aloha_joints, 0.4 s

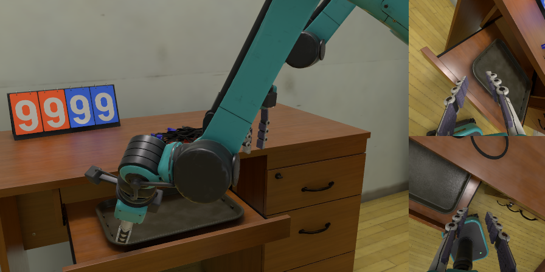R joints 7 27 142 -3 84 21, 515 -257 168, 9 -7 -99, -48 -88 2, 44. L joints 6 54 154 34 65 5, 683 120 87, 48 -45 -75, 17 -79 59, 44. Torso joints 61. Camera 268 720 481, 36 -89 -28, -93 -37 -1
[0.109, 0.944, 2.680, 0.591, 1.128, 0.089, 0.38, 0.130, 0.474, 2.477, -0.059, 1.470, 0.369, 0.38, 0.061]

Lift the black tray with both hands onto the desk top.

[0.079, 0.988, 2.640, 0.591, 1.092, -0.233, 0.38, 0.033, 0.698, 2.577, -0.101, 1.444, 0.666, 0.38, 0.061]
